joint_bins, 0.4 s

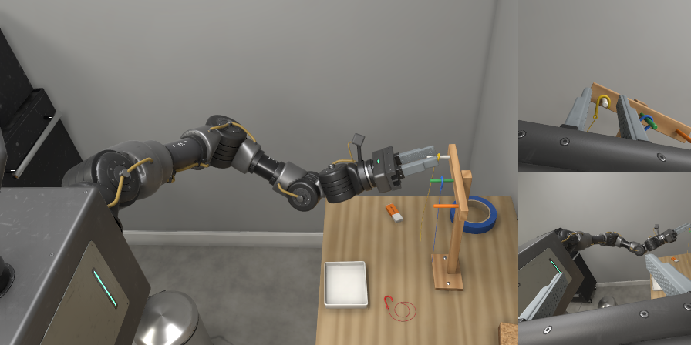R joints 71 38 -35 110 -56 45 -89, 429 -81 562, -35 93 -12, 93 33 -16, 110. L joints 28 61 -57 88 50 -8 -106, 651 531 321, 95 8 29, 1 -97 22, 36. Torso joints 881. Camera 524 -303 1082, -21 71 -68, 98 14 -16

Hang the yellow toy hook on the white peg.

128 128 128 129 128 128 129 255 120 134 128 138 135 126 126 83 128
